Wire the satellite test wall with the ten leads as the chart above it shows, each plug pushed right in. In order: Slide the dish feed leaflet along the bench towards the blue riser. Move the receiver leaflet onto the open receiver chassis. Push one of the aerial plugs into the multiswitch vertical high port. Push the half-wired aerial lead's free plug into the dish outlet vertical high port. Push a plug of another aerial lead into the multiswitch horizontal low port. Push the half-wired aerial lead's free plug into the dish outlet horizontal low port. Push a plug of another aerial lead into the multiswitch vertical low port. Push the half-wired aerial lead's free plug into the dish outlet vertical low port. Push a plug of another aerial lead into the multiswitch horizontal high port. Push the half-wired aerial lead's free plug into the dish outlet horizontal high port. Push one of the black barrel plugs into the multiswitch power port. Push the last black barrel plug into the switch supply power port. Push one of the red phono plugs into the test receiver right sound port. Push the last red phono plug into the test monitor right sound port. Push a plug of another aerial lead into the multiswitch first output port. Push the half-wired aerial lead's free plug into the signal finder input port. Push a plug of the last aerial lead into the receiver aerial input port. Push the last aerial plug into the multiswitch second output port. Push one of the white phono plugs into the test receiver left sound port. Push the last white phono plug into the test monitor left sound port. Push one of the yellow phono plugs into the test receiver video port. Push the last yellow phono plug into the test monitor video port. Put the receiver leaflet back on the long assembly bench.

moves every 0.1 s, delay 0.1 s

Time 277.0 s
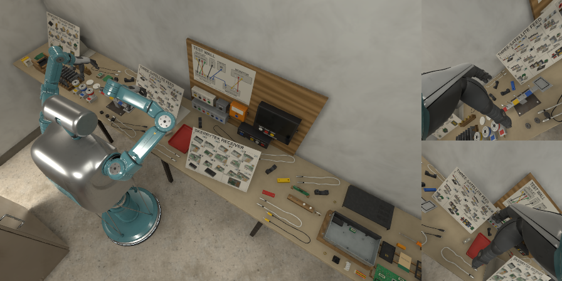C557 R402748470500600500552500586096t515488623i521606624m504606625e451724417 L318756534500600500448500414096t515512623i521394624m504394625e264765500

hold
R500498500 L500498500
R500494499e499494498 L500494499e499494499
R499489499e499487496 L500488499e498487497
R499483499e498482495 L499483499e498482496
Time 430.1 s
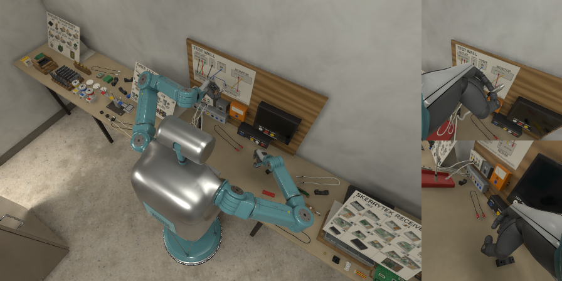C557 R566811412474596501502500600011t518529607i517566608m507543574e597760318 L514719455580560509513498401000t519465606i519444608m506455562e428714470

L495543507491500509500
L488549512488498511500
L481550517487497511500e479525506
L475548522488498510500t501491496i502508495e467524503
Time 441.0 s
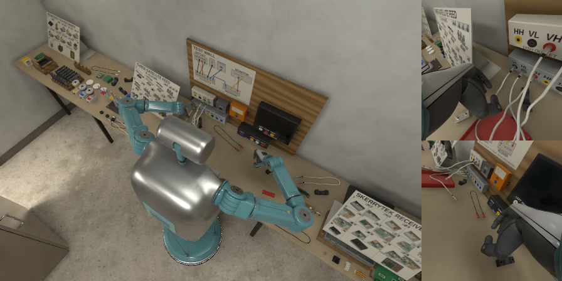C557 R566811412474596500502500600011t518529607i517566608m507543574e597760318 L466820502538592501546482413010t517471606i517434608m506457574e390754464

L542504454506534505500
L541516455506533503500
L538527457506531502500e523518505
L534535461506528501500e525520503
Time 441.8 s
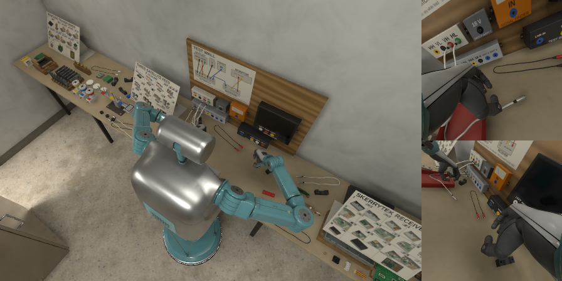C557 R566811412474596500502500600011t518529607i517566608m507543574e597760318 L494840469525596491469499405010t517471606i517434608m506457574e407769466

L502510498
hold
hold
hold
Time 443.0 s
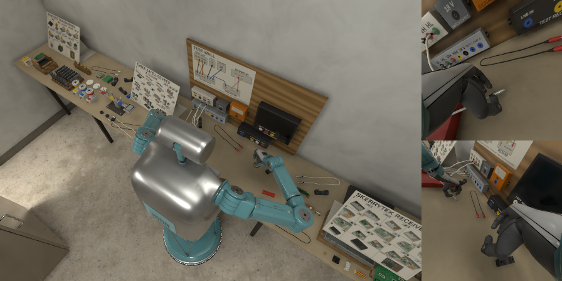C557 R566811412474596500502500600011t518529607i517566608m507543574e597760318 L502854465519598496478500403007t517469606i518437608m506457574e422779463

Li500505500
L500502500t500499500i500505500
L499501500t500499500i501505500
Lt500498500i501505500
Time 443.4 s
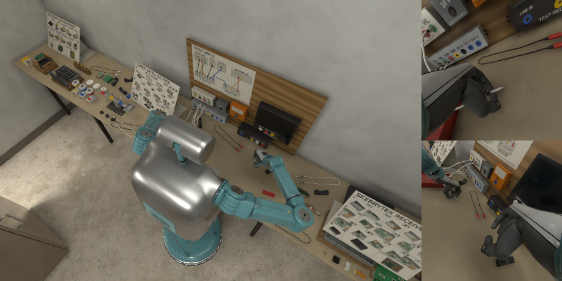C557 R566811412474596501502500600011t518529607i517566608m507543574e597760318 L502856465519598496477500403002t518466606i518442608m506457574e422780462

Lt500499499i501503498
Lt501491495i502509494m500500497
Lt502484490i503515489
Lt502483489i503515489m500500497
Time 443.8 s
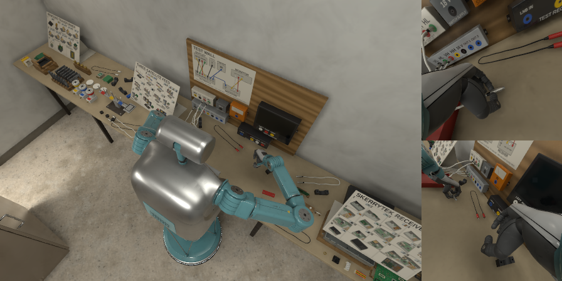C557 R566811412474596501502500600011t518529607i517566608m507543574e597760318 L502856465519598496477500403000t518465606i520444607m506457573e422780462

Lt502481489i503518489m500500497
Lt502483490i503516490m500500497
Lt501487493i502513493m500500497
L500498500t501491496i502509495m500500497
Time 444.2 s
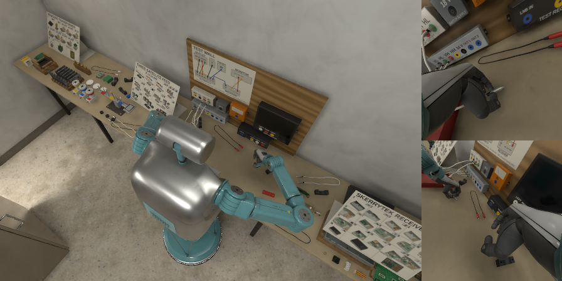C557 R566811412474596500502500600011t518529607i517566608m507543574e597760318 L502856465519598496477500403000t518465606i519444608m507457569e422780462

L500495500t501492496m500500497
L500488500m500500497
L497482500499501499500
L491473499496502496500i501508495m500499497e479482509
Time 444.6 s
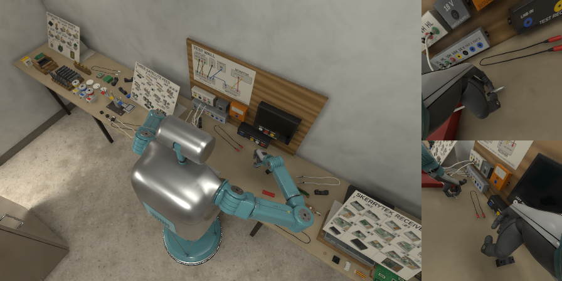C557 R566811412474596500502500600011t518529607i517566608m507543574e597760318 L502852465519598495477500403000t518465606i520444608m507457565e422779463

L483464499493504493500e465474510
L473457498490506490500t501490495i501509494e448467505
L467453498487506488500t501488494i501511493m500499499e437462497
L466455502487502488500t501487493i501513492e440462490
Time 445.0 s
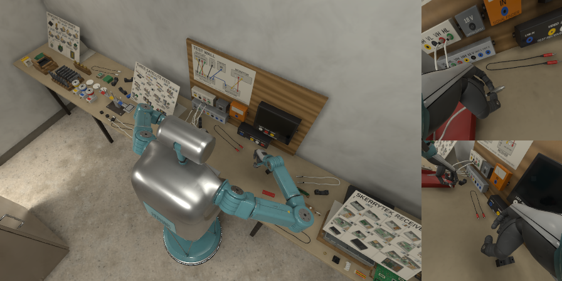C557 R566811412474596501502500600011t518529607i517566608m507543574e597760318 L491833464532593480469490405000t518465606i520444608m507455563e400765465

L468461510489496490500t502485491i502514490
L473472523492486495500t503483489i504516489
L477482535494477499500t503481488i504517488
L480489543496471502500t502483490i503516489
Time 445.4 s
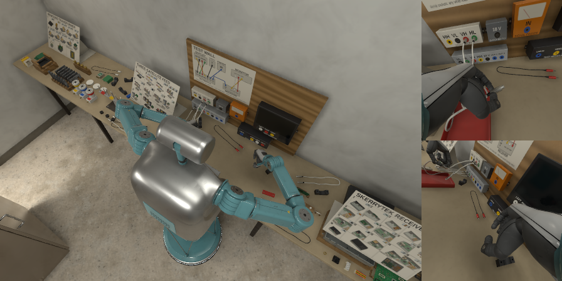C557 R566811412474596501502500600011t518529607i517566608m507543574e597760318 L481821470544587475481482403000t518465606i519444608m507455562e386755461

L481493547497468503500t502487493i503513492m500500499
L482494549497466504500t501488493i502512493
L483494549497466504500t502486492i503513491e513498509
L485494549497467503500t502484491i503515490m500500501e517497511
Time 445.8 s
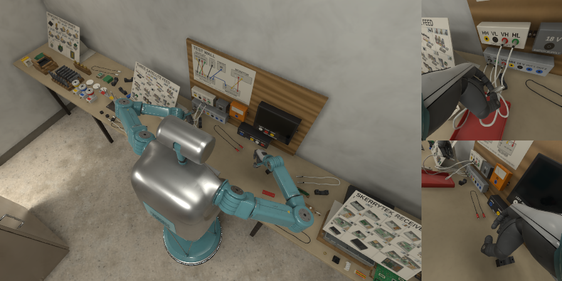C557 R566811412474596500502500600011t518529607i517566608m507543574e597760318 L473817491548587493529477407000t518465606i521444608m507455562e386754461

L489495547497469502500t502482489i501517488
L498496544497472501500i504517488
L507497541499476501500
L515498536500480501500
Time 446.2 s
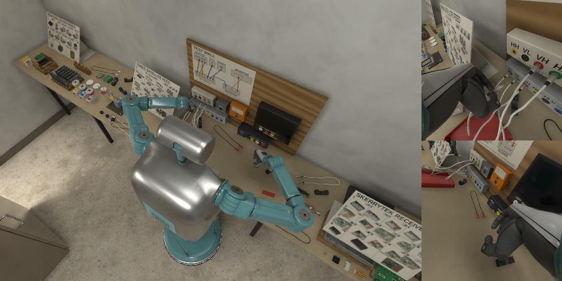C557 R566811412474596500502500600011t518529607i517566608m507543574e597760318 L470815514545589511569474432000t518464606i519444608m507455563e398754468

L519499531500484501500
L516500523501489501500
L510500514501493500500
L505499507501496500500
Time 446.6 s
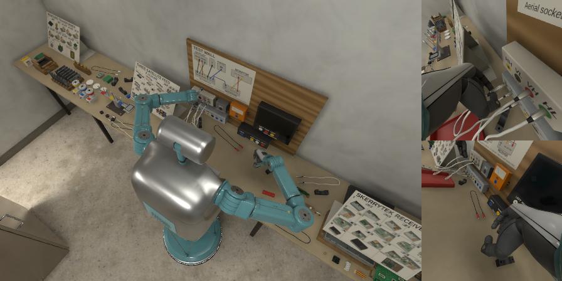C557 R567811412474596500502500600011t518529607i517566608m507543574e597760318 L476815524542589518580474445000t518464606i519444608m507455563e410756471

Lt502485492i503514491
Lt501489494i502510494m500500499
Lt501492496i502508495
hold
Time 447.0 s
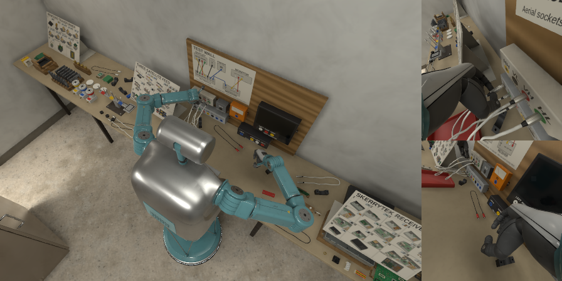C557 R566811412474596501502500600011t518529607i517566608m507543574e597760318 L477815525541589520581474447000t518464606i519444608m507455562e413756471

hold
L500500501
L502501505497501502500e508496502
L505501509494502503500e515495503
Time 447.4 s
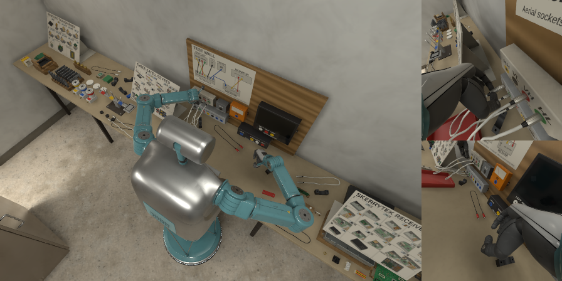C557 R566811412474596501502500600011t518529607i517566608m507543574e597760318 L477815525541589519581474447000t518465606i520444608m507455562e412756471

L506501511493503504500
L505501510494503504500
L503501506496501503500
hold
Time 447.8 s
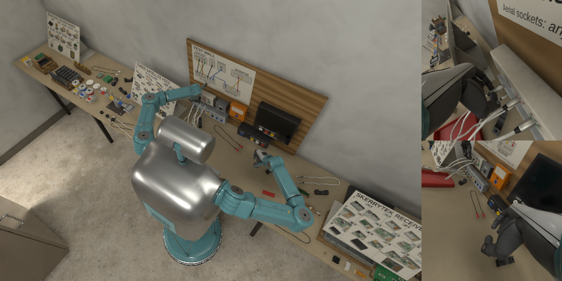C557 R566811412474596500502500600011t518529607i517566608m507543574e597760318 L479816529536593509580474446000t518465606i520444608m507455562e420755472

hold
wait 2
L501500501
L502500502
L502500503
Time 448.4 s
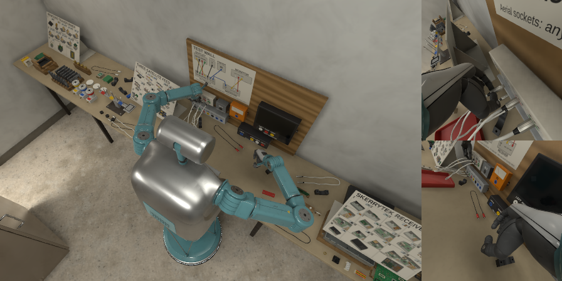C557 R566811412474596501502500600011t518529607i517566608m507543574e597760318 L479816530536593509581474447000t518465606i520444608m507455562e421755472

L502500503
L502500504
L503500504
L504498504501498499500
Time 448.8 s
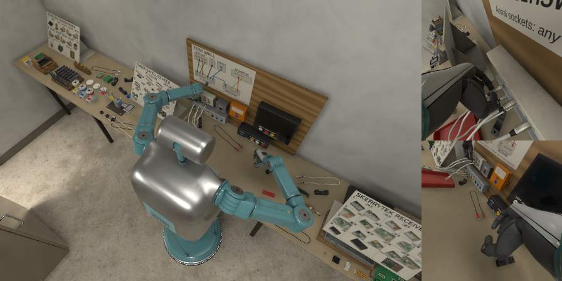C557 R566811412474596500502500600011t518529607i517566608m507543574e597760318 L480816531536593509581474447000t518465606i520444608m507455562e423755473

L505496503501497499500t502491495i501509494m500500501
Lt502489494i501511493
Lt503487493i502513492
L503499502t503485491i502515490
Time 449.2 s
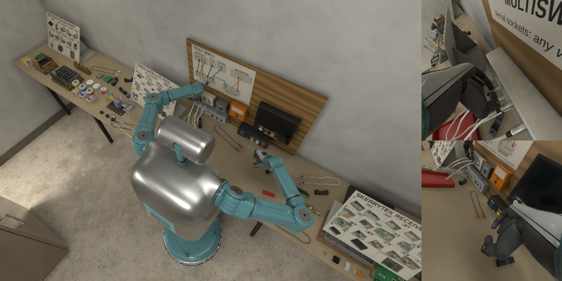C557 R566811412474596501502500600011t518529607i517566608m507543574e597760318 L480815532536593510582474449000t518464606i520444608m507455562e425755473

Lt503483490i502516489
Lt504482489i504517488
hold
hold
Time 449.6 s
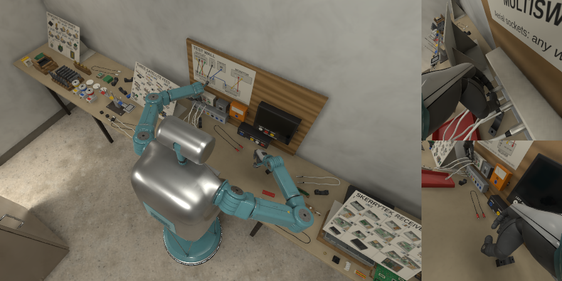C557 R566811412474596501502500600011t518529607i517566608m507543574e597760318 L481815532536593511582474449000t518464606i519444608m507455563e425755473

L503499503500501500500
L503499505500502500500
L504498506
L506498506
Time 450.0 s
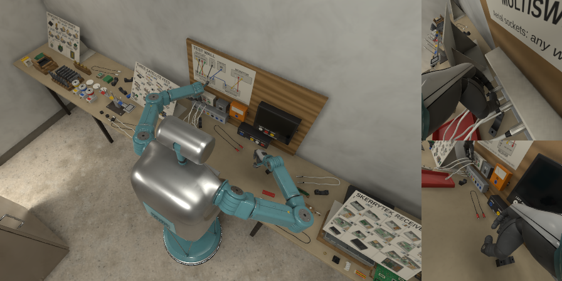C557 R566811412474596501502500600011t518529607i517566608m507543574e597760318 L481816532536593510581474448000t518464606i519444608m507455563e426755473

L507497507
hold
L506496505
hold
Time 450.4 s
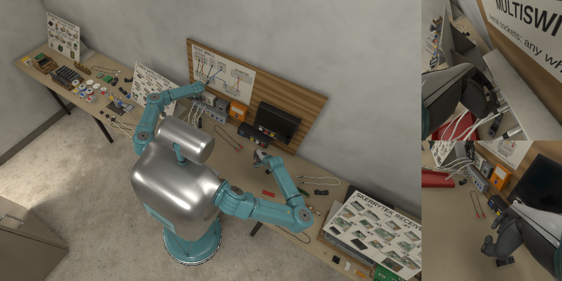C557 R566811412474596501502500600011t518529607i517566608m507543574e597760318 L482815533536593510581474448000t518464606i519444608m507455563e427755473

L504497503
L504498503
hold
hold
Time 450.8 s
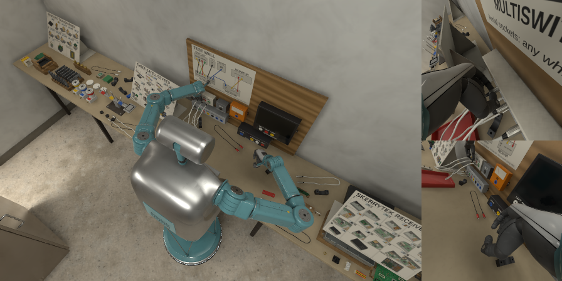C557 R566811412474596501502500600011t518529607i517566608m507543574e597760318 L482815533536593510582474448000t518464606i518444608m507455563e427755473

R496498499500503504500
R492495496500506509500 L504498504
R489493495500508511500 L505498505
R489493495500508511500
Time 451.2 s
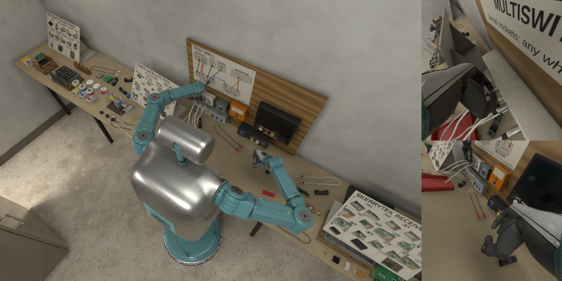C557 R564810411468595502507500600011t518529607i517566608m507543574e597760316 L482816533536593510581474448000t517464606i518444608m507455563e427755473

R493495497500505508500
R497498500501502504500 L504497504
R500500501 L502498503
L500498501t503486492i503514491
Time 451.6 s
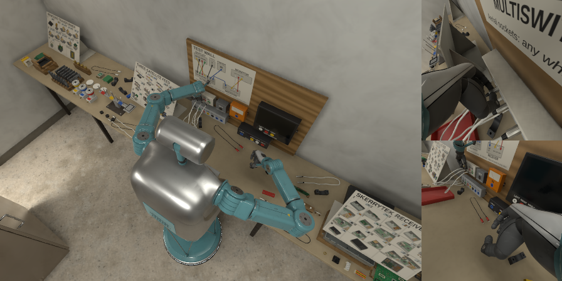C557 R560807410458590505514501599011t518529607i517566608m507543574e596759313 L482816533536593510582474448000t517464606i518444608m507455563e427755472

L499498499t501495498i501505498
L499498498t500501500i500499500
L499498498
L498497498t500502500i500498499
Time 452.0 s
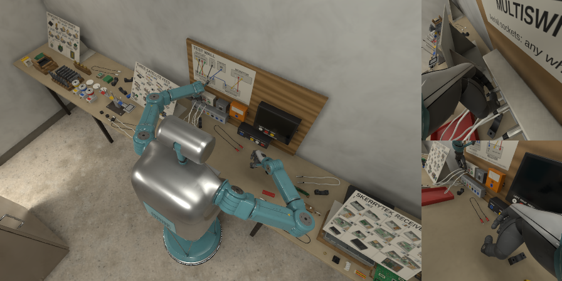C557 R561808410457590506515501599011t518529607i517566608m507543574e596759313 L481815533536593510581474448000t518464606i518443609m507455563e426755473

L495493496t500503500i500498499
L491489492500501500500t500506501i499493499m500501502
L484487483500503500500t500505500i499493500m500501505
L478486474500506500500m500500506e460490497
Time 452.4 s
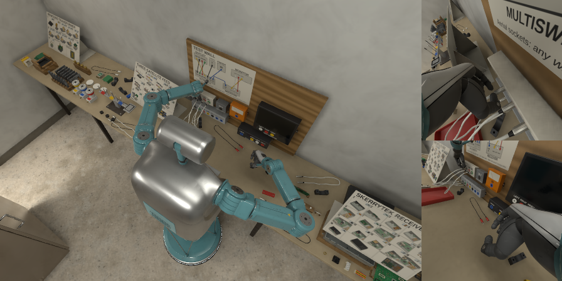C557 R561808410457590506514501599011t518529607i517566608m507543574e596759313 L479812531536593510581474447005t518468606i518440608m507455563e422754473

L474487465500509500500m500500506e454489494
L473489459500513501500m500500506
L480492459500519501500m500501505
L490495463501525502500
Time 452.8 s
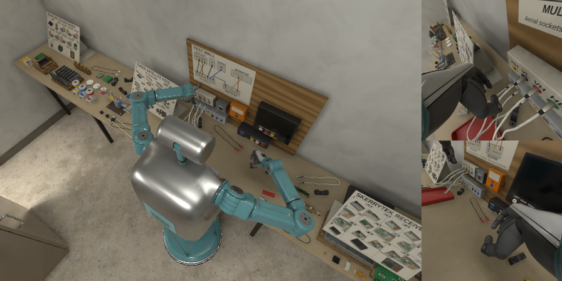C557 R560808410457590506514501599011t518529607i517566608m507543574e596759313 L469807517537593506573475437011t518471606i517435608m507456571e403750470

L501499468502531503500
L509501471502535503500
L512501473503537502500m500500501
L512501473504537502500e486495493
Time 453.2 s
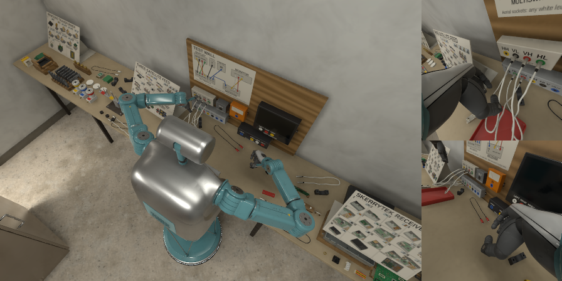C557 R561808410457590506514501599011t518529607i517566608m507543574e596759313 L469806501533594492534480408010t518471606i517434608m507457574e390749465

L512501473505537501500
L513500473505537500500
L514501473504537499500
L514501473504537499500
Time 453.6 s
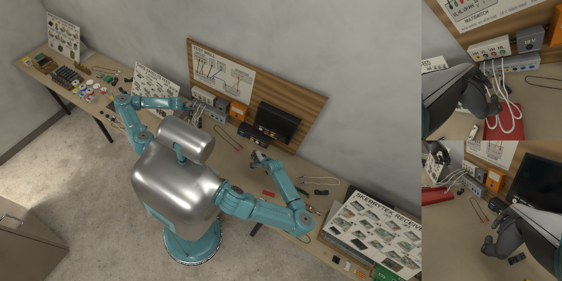C557 R560808410458590506514501599011t518529607i517566608m507543574e596758313 L473806490525596484487487402010t518471606i517434608m507457574e386748462

L513501472504537498500
L513501472504536497500
L513501474504535497500
L512501476503533497500
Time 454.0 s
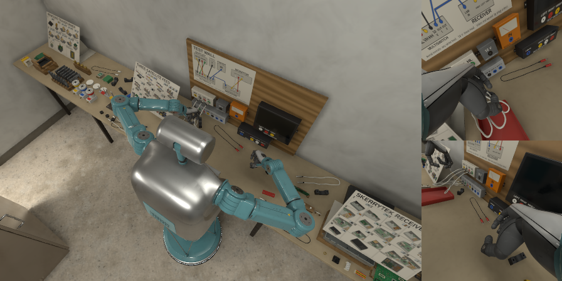C557 R560808410458590506514501599011t518529607i517566608m507543574e596758313 L479806478517596479437494422010t518471606i517434608m507457574e383748461

L509500482502525497500e504496503
L506500488501516498500e504496503
L503500494500508499500
hold
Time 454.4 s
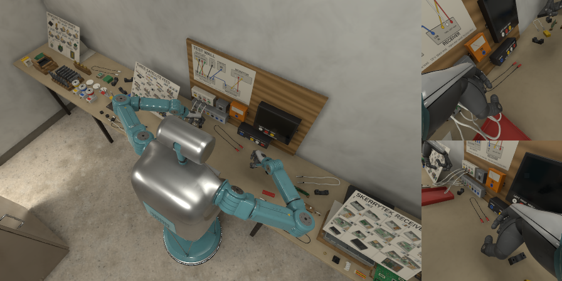C557 R560808410458590506514501599011t518529607i517566608m507543574e596759313 L483807470512597477413499451010t518471606i517434608m507457574e385747462

hold
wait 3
R499500500
hold
hold
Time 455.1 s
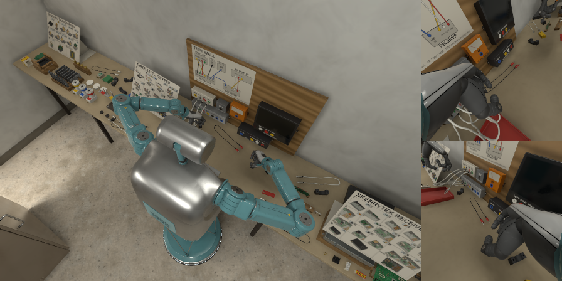C557 R560808410458590506514501599011t518529607i517566608m507543574e596759313 L483807469512597477412499453010t518471606i517434608m507457574e385747462

hold
B500501500
B500504500
B499509500
B499514500
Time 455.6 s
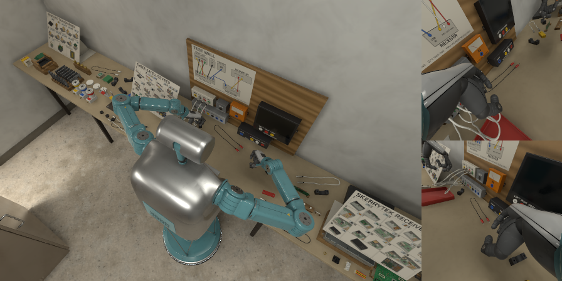C557 R559808410457590506514501599011t518529607i517566608m507543574e596759313 L482807470512597477412499453010t518471606i517434608m507457574e384747462

B498519500
B498523500
B498527500
B498531500
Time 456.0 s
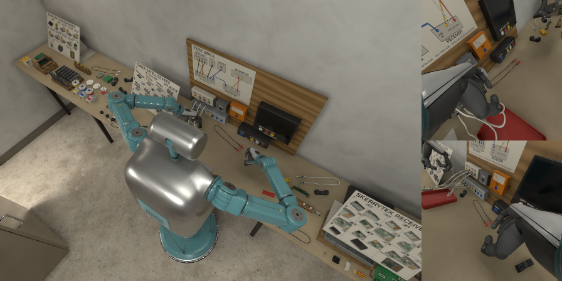C557 R551808415457590506514501599011t518529607i517566608m507543574e588759317 L474807474512597477412499453010t518471606i517434608m507457574e377747466

B497535500
B497540500
B497544500
B497547500
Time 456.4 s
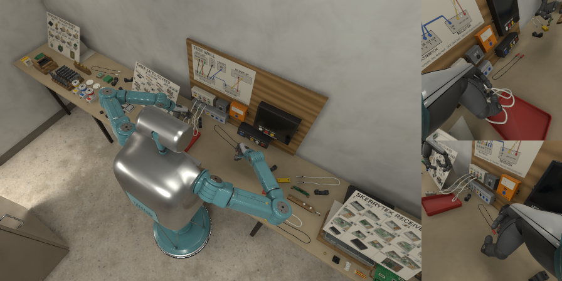C557 R537808423457590506514501599011t518529607i517566608m507543574e575759325 L460806482512597477412499453010t518471606i517434608m507457574e363747474

B496550500
B496553500
B496556500
B495559500
